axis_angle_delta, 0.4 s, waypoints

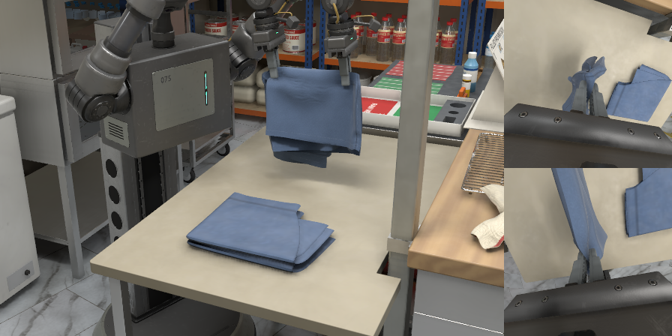R 338 152 1135, 16 6 -98, 37 -93 0, 7. L 522 227 1134, 14 5 -99, 37 -93 0, 7. Base. Camera 1574 -1138 1628, -66 64 -40, 70 71 -1

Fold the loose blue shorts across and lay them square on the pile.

right position: 0.0 -0.2 0.1; rotation: 0.48 0.57 0.66 0.1; gripper: 0.5
left position: 0.1 -0.2 0.0; rotation: 0.78 -0.11 0.62 0.2; gripper: 0.5
base: 0.0 0.0 0.0
